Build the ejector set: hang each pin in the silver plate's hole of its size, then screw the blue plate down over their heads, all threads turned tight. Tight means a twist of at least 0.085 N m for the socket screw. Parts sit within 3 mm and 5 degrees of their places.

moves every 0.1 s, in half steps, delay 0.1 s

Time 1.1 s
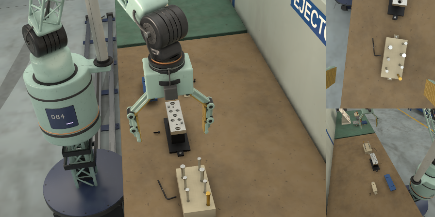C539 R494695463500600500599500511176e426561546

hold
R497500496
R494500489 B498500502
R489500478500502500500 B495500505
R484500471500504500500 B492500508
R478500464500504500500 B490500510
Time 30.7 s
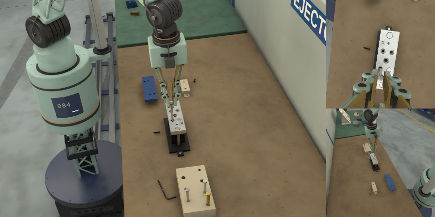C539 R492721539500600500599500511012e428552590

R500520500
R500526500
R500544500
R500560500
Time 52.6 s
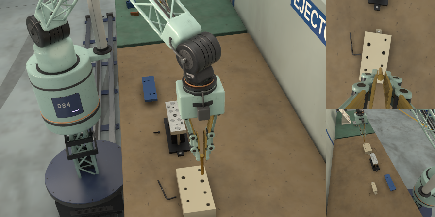C539 R514716469501600498599499511014e443584549

R475500605
R474500603
R474498603
R474500603
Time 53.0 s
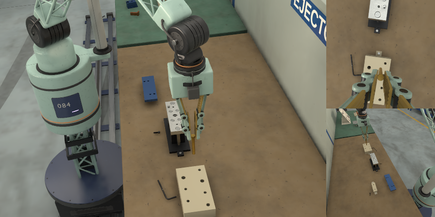C539 R508715491501600498599499511014e438570563

R474500603
R474500603
R473500606
R475500605
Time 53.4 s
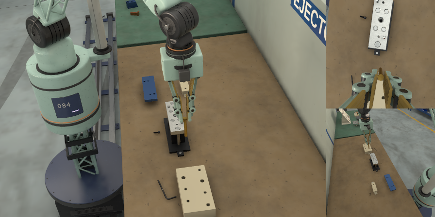C539 R503715513501600498599500511014e434560576

R474500603
R474500601
R475504599
R480512584
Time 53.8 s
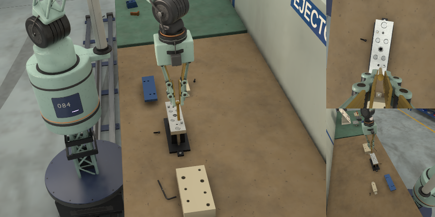C539 R497716535501600498599500511014e429553589

R485522558
R492524532
R498520513
R500512502
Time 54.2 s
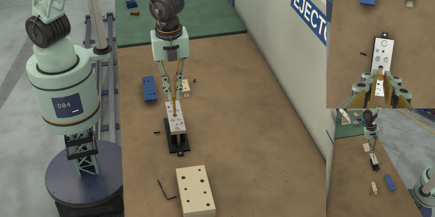C539 R494720546500600499599500512014e428550595

hold
hold
hold
R502506500500500498500
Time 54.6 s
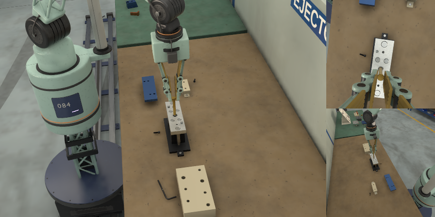C539 R494721546500600500599500511014e429551594

R500514498
R500522498
R500528500
R500544500
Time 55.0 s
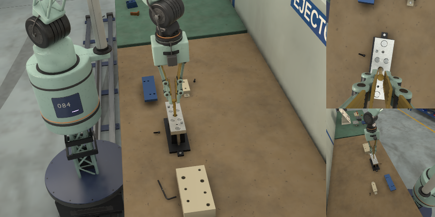C539 R495724546501600500599499511014e430552593

R500560500
R500562500
R500552500
R500534500
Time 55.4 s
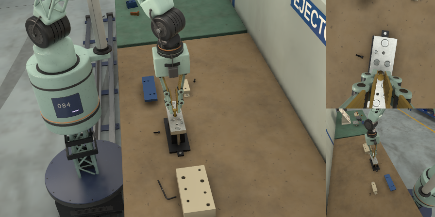C539 R495736546500600500599500511014e436557588

R500522500500500498510
R500508500500500500507
R500502500
hold
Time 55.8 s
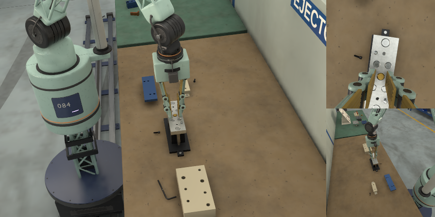C539 R495740546501600500599499511021e439559586

hold
hold
hold
hold
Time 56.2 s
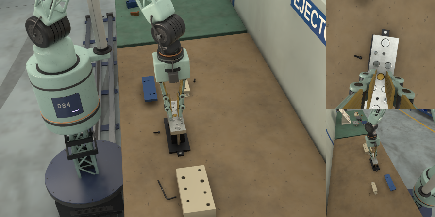C539 R495740546500600500599500511021e439559586

R500492500
R500484500
R500472500
R500464500
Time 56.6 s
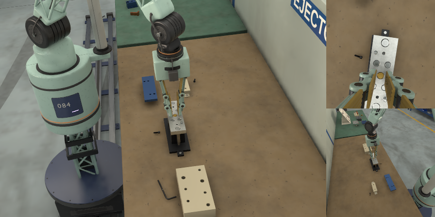C539 R495738546501600500599499511021e438558587

R500468500
R500478500
R500492500500500500500
hold
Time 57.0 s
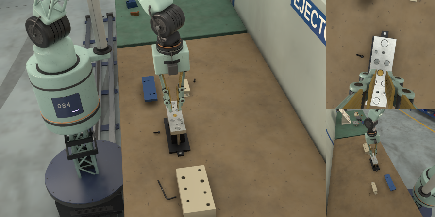C539 R495732546501600500599499511021e435555589

hold
hold
hold
B495500500
B485502500
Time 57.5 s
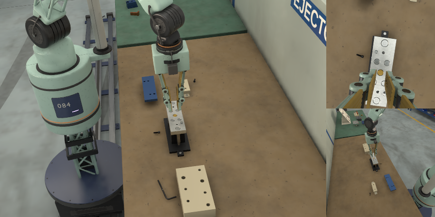C539 R495732546501600500599499511021e434555589

B474504500
B463505500
B455506500
B448507500
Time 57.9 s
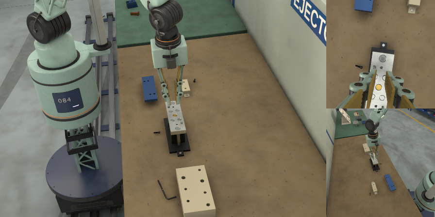C539 R493732558501600500599499511021e433555599

B442508500
B438509499
B436509500
B436509500
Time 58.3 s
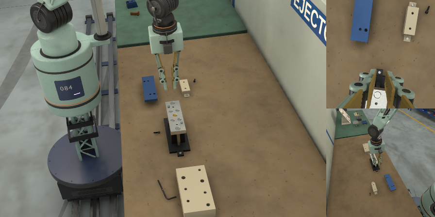C539 R490732583501600500599499511021e431555623

B438509500
B441508500
B447507500
B454506500
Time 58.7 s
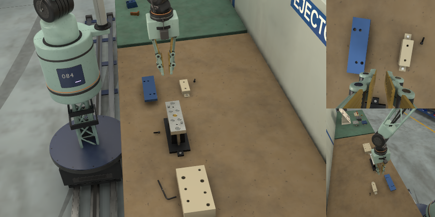C539 R487732609501600500599499511021e428555650

B463505500
B472504500
B482503500
hold
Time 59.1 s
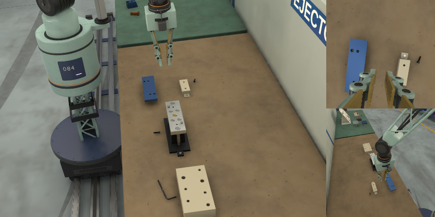C539 R486732624501600499599499511021e426555667

hold
hold
hold
hold
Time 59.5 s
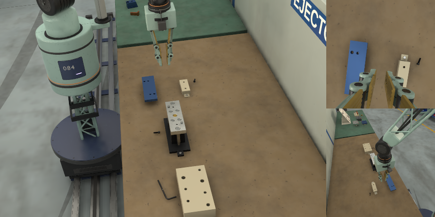C539 R486732625501600500599499511021e425555668

hold
R491506498500500500540
R478514492500500500540
R458528484500500500540
R440542478500500500540
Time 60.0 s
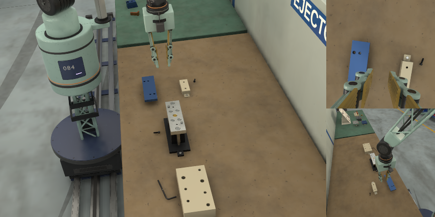C539 R483734624501600500599499511042e425555667

R431554473500500500527
R432558475
R449554482498500502500
R469546488
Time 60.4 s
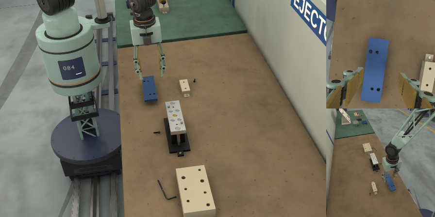C539 R469746619501600501599499511076e424558659

R489530494
R496516499
R500506502
hold
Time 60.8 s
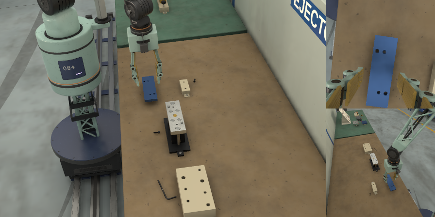C539 R466751618500600500599500511076e426562654

R500500500
hold
R500502500
R500508502
R501518504
